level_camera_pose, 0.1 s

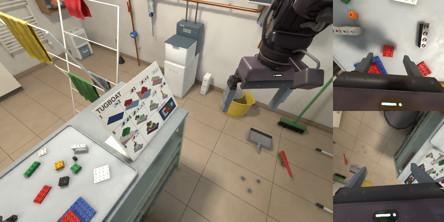R 205 277 264, 0 100 0, -100 0 -4, 110. L -485 634 14, 0 100 0, -50 0 87, 75. Base. Camera 701, 0 75 66, 100 0 0
R551569316500600500400500496110 L379659254500600500450500587075 B500500500

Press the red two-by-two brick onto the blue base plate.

L379661253500600500452500587047
